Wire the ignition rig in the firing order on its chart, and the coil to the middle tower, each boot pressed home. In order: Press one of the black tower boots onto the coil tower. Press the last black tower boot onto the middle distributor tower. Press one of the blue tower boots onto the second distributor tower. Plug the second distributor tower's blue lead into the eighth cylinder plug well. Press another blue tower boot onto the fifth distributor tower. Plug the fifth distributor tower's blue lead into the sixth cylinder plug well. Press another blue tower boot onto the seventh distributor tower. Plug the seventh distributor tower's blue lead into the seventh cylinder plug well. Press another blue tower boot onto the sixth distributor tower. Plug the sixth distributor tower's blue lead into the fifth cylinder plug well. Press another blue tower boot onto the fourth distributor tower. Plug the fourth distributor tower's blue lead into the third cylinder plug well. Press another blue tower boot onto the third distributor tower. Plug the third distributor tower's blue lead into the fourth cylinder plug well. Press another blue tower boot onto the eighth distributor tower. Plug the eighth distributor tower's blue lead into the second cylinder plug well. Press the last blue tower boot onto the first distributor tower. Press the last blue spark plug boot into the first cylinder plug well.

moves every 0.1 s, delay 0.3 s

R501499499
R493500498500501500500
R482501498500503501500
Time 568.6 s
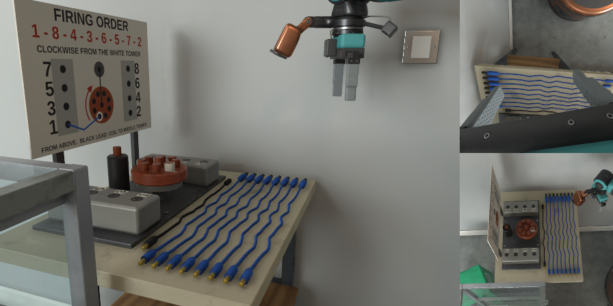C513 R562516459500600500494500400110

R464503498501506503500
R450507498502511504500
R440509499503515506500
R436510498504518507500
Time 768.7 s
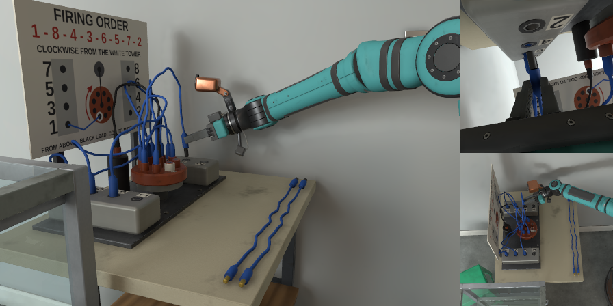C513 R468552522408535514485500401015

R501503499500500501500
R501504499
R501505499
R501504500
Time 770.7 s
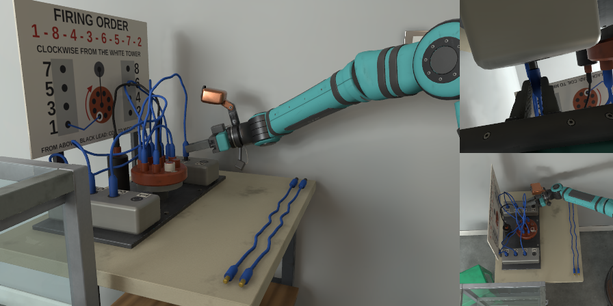C513 R468559521405527514485500401015

R500513500
R500512499
R500512499
R500512499
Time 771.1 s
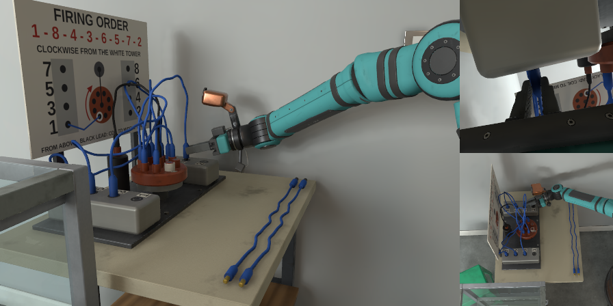C513 R468560521405526514485500401015

R500514500
R500499499500500499500
hold
hold
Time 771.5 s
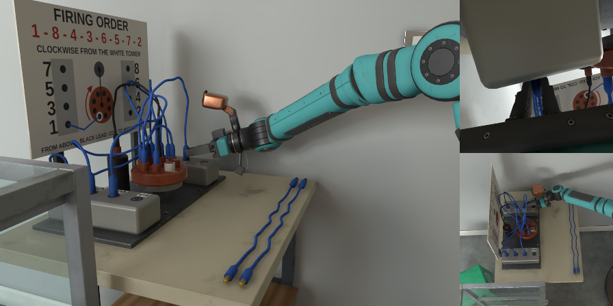C513 R468562521404525515485501401015

R500499499500500498500
hold
hold
R501497499500500499500
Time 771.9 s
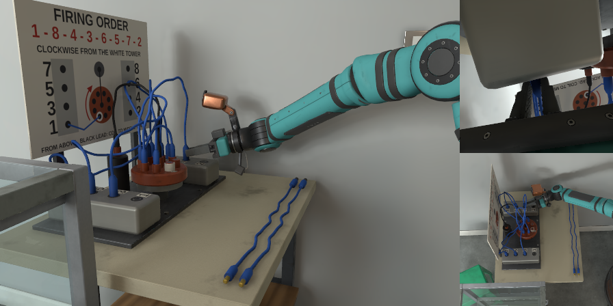C513 R468562521404525515485501401015

R501496499
R501495499500500499500
hold
hold
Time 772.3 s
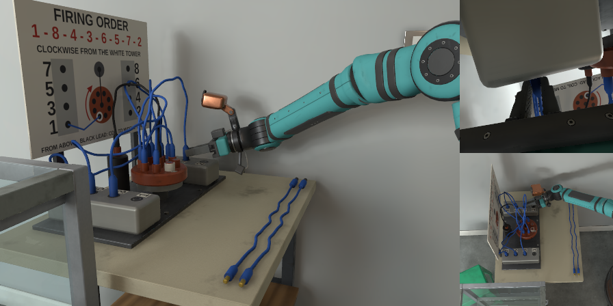C513 R468561521405526514485501401015

hold
hold
R501498499500500500500
hold
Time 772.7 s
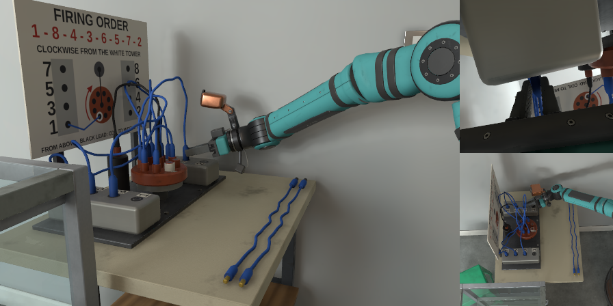C513 R468561521405528514485501401015

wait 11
R501498499500500500510
R501498499500500500507
hold
hold
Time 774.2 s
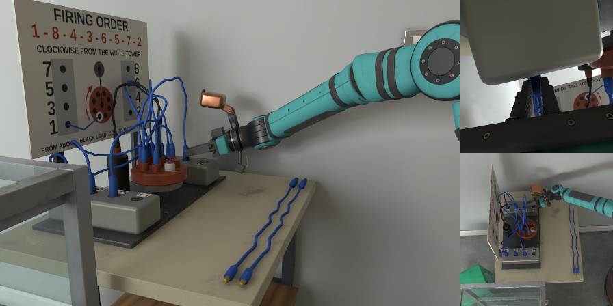C513 R468561521405528514485501401017

R504497498499501500500
R511494496497502499500
R520491490494503498500
R526488482491503496500
R529487471487504494500
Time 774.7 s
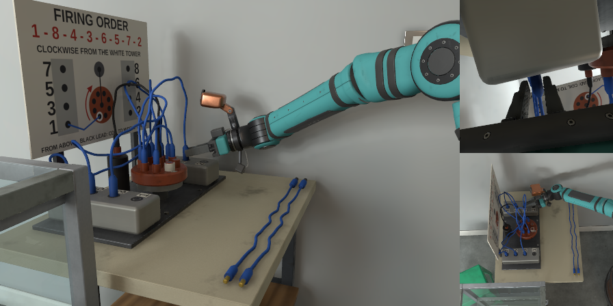C513 R468561521405528514485500401022

R528487461483504492500
R525488453481504491496
R521490449480504490500
R519493448480505489500
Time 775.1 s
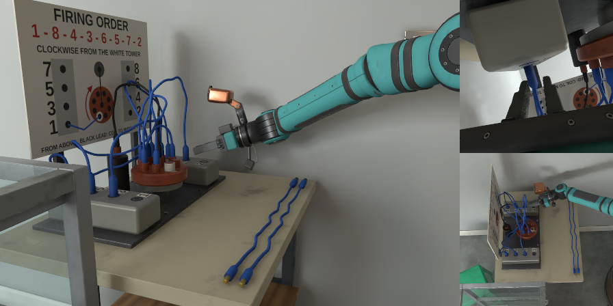C513 R476559516407533515481491402022

R517495449481506488500
R516497450481508488500
R515500451482509488500
R514501452482509489500
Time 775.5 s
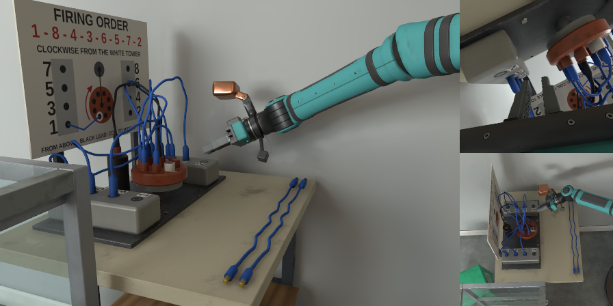C513 R483556500412546510474471408018

R514503453483510489500
R513504454483510489500
R512505455483511488500
R511505456483511488500
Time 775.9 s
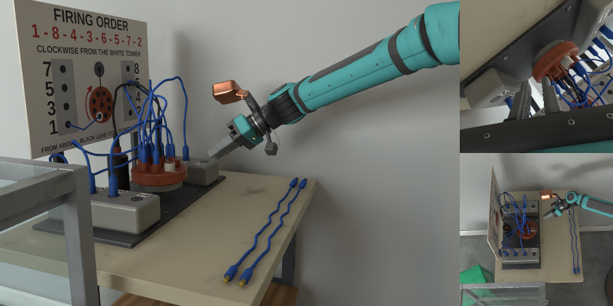C513 R488556483420560507460456419018

R510506456484511488500
R510506457484511488500
R510508457484511487500
R509508458485512487500
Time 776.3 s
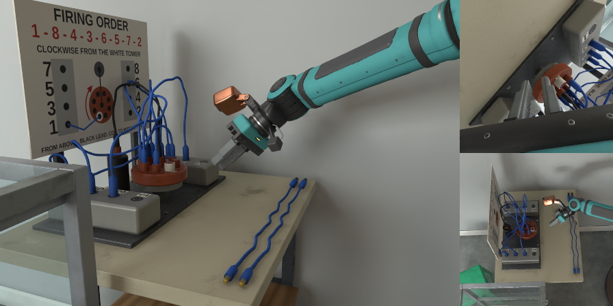C513 R492558468429571503444447436018

R508509457485512487500
R507509457486512487500
R506509457485512487500
R505510458486513487500
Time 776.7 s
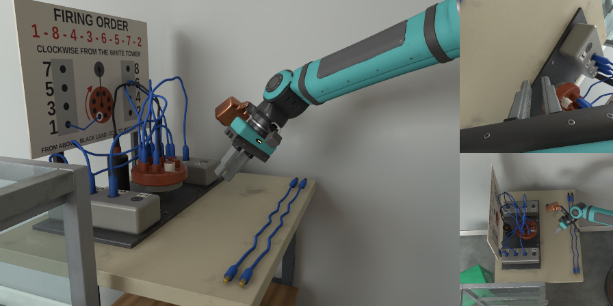C513 R495561453440580498429446455018

R505510458486513487500
R505509457486513486500
R504509456486512486500
R503508456486512486500
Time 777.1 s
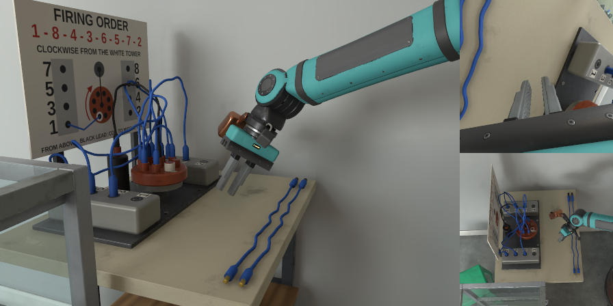C513 R497565439452587491416452476018

R503506455487512486500
R505503454487513486500
R505500452487513487500
R506498452487513487500
